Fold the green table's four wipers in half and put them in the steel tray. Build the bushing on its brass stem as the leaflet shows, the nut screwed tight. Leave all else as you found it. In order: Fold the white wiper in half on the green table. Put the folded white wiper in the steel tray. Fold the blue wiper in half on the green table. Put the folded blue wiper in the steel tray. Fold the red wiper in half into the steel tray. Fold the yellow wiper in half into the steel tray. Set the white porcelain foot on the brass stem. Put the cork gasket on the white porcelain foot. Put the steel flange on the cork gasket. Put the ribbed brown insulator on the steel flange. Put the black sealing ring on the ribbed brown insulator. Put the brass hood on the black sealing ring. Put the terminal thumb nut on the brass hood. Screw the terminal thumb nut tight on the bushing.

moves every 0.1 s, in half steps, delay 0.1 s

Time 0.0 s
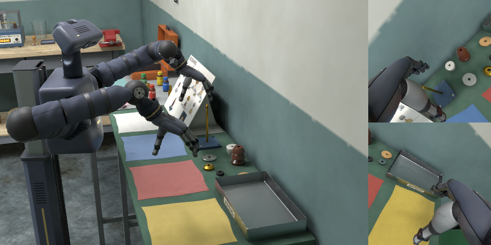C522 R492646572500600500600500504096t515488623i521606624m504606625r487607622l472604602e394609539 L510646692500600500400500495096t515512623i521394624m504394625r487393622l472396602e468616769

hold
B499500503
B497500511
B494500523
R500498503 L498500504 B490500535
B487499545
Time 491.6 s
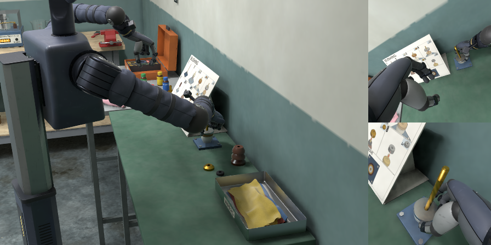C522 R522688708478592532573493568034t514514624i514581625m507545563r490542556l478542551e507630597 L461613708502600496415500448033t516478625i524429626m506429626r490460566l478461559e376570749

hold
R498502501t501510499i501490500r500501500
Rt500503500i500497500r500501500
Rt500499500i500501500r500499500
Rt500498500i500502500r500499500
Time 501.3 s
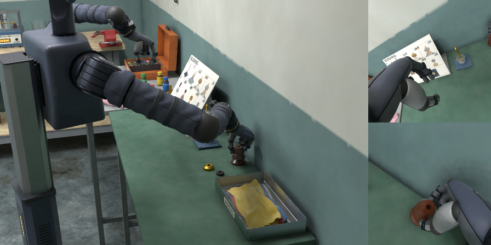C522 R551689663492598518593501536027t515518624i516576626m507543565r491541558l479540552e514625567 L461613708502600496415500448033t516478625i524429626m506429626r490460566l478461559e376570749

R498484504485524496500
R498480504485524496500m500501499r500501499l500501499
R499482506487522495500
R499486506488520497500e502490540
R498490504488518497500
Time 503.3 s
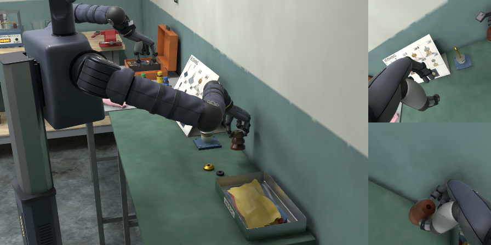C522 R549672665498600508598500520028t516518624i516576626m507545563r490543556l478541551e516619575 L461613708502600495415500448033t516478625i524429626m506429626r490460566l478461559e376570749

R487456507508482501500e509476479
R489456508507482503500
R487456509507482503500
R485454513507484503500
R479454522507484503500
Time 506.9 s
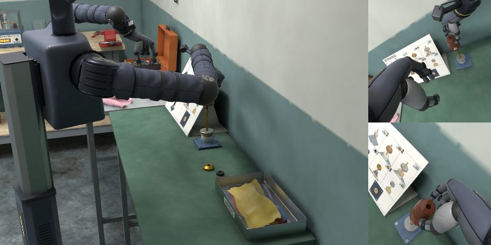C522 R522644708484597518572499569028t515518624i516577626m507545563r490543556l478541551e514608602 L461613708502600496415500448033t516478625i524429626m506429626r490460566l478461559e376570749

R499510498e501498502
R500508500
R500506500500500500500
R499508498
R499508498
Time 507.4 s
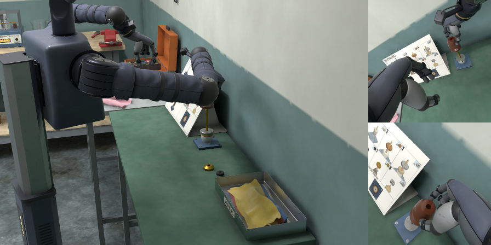C522 R522647708484597518572499569028t515518624i516577626m507545563r490543556l478541551e514609601 L461613708502600496415500448033t516478625i524429626m506429626r490460566l478461559e376570749

R500506500
R500504500
R499502498
R499500498
hold
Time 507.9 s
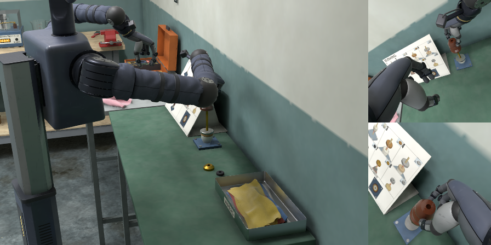C522 R522649708484597518572500569028t515518624i516577626m507545563r490543556l478541551e514610601 L461613708502600496415500448033t516478625i524429626m506429626r490460566l478461559e376570749

hold
Rt502520496i501479495
hold
hold
R499496498
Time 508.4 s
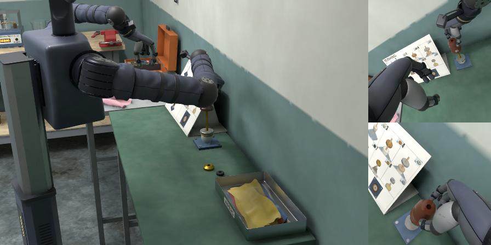C522 R522649708484597518572500569028t516518624i514576625m507545563r490543556l478541551e514610601 L461613708502600496415500448033t516478625i524429626m506429626r490460566l478461559e376570749

hold
hold
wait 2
R500502500
R500506500
R499508498
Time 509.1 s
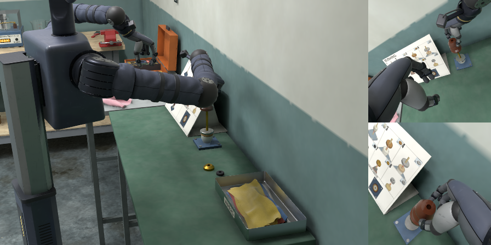C522 R522649708484597518572499569028t516518624i514576625m507545563r490543556l478541551e514610601 L461613708502600496415500448033t516478625i524429626m506429626r490460566l478461559e376570749

R499508498
R500508500t500521496
R500510500
R497510500
R499510498
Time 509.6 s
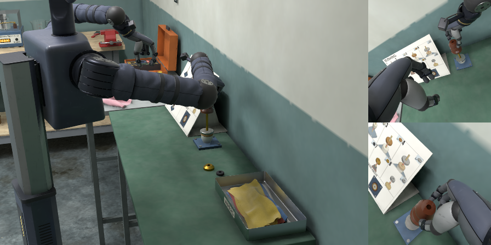C522 R522652708484597518572500569028t515518624i514576625m507545563r490543556l478541551e513612601 L461613708502600496415500448033t516478625i524429626m506429626r490460566l478461559e376570749

R500508500
R500508500
R500508500
R499510498
R499510498
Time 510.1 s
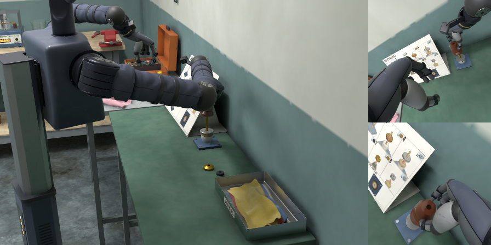C522 R522655708484597518572500569028t514518624i514576625m507545563r490543556l478541551e513613601 L461613708502600496415500448033t516478625i524429626m506429626r490460566l478461559e376570749

R499510498
R502508499
R500508500
R500508500
R499510498
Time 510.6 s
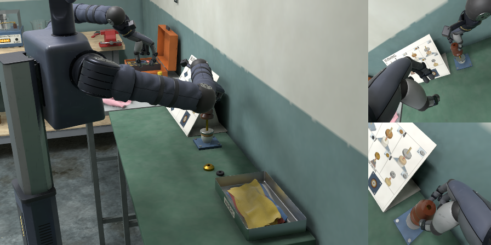C522 R522658708484597518572500569028t514518624i514576625m507545563r490543556l478541551e512615601 L461613708502600496415500448033t516478625i524429626m506429626r490460566l478461559e376570749

R499508498
R499508498
R500508500
R500510500
R499510498
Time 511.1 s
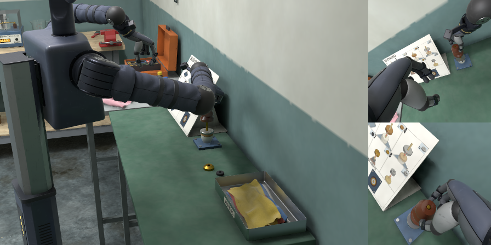C522 R522661708484597518572500569028t514518624i514576625m507545563r490543556l478541551e512617601 L461613708502600496415500448033t516478625i524429626m506429626r490460566l478461559e376570749

R500510497
R502508499t500521495i504479495
R500508500
R499510498
R499510498
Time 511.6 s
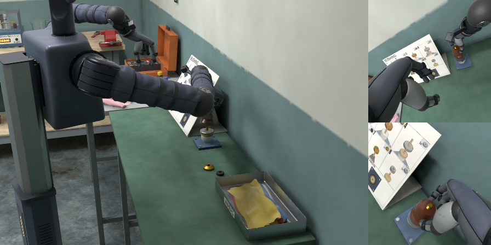C522 R522665708484597518572500569028t513518624i515576625m507545563r490543556l478541551e511618601 L461613708502600496415500448033t516478625i524429626m506429626r490460566l478461559e376570749

R499510498
R499510498e500498500
R499510498t503521496
R502508499
R500508500
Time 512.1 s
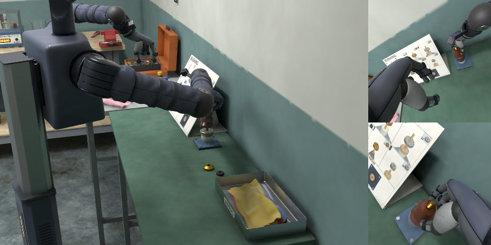C522 R522668708484597518572500569028t513518624i515576625m507545563r490543556l478541551e511619601 L461613708502600495415500448033t516478625i524429626m506429626r490460566l478461559e376570749

R499506498
R499504498
hold
hold
Rt504521496i502480496
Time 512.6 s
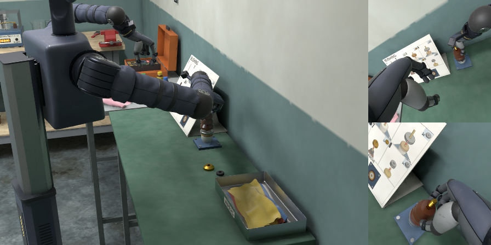C522 R522670708484597518572500569028t513518624i516576625m507545563r490543556l478541551e510620601 L461613708502600495415500448033t516478625i524429626m506429626r490460566l478461559e376570749

hold
hold
R500498500
R500500500
R500502500
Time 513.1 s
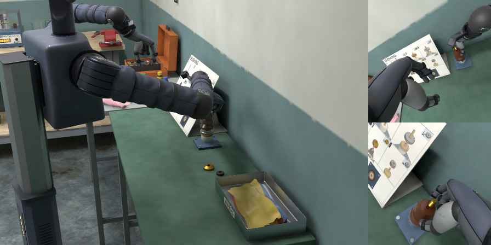C522 R522670708484597518573500569028t515518624i515576625m507545563r490543556l478541551e510620601 L461613708502600496415500448033t516478625i524429626m506429626r490460566l478461559e376570749

R499504498
R499504498
R500504500
R500504500
R498504501
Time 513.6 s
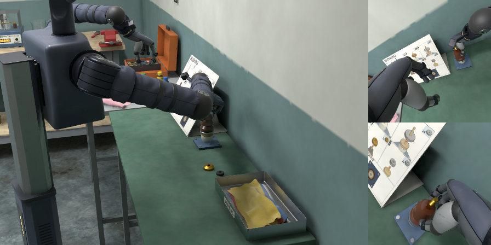C522 R522672708484597518572500569028t515518624i515576625m507545563r490543556l478541551e510620602 L461613708502600496415500448033t516478625i524429626m506429626r490460566l478461559e376570749

R499506498
R499506498
R500504500
R500504500
hold
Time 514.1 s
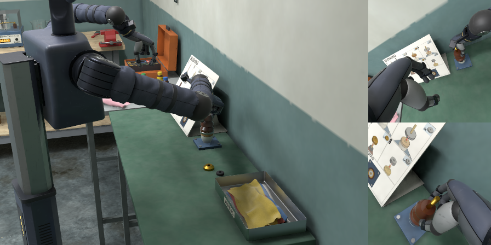C522 R522673709484597518572499569028t515518624i515576625m507545563r490543556l478541551e509621602 L461613708502600496415500448033t516478625i524429626m506429626r490460566l478461559e376570749

R500498500
hold
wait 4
R500500500t502520496i501481496
Rt502513499i500491500m500500501
Rt501496502i500508502m500499505r500499502l500500501
